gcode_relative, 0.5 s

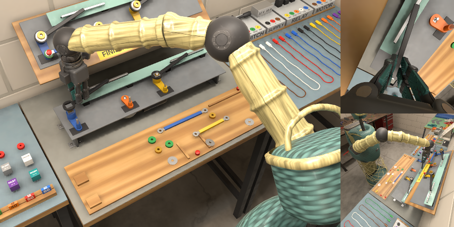R 892 68 155, 0 -1 -100, -98 -18 0, 13. Camera -17 416 1120, 51 -42 -75, -61 -79 3

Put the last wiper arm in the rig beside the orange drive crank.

G91 G1 X-0.4 Y0.7 Z-7.0 A0.0 B0.0 C0.0 S0.0
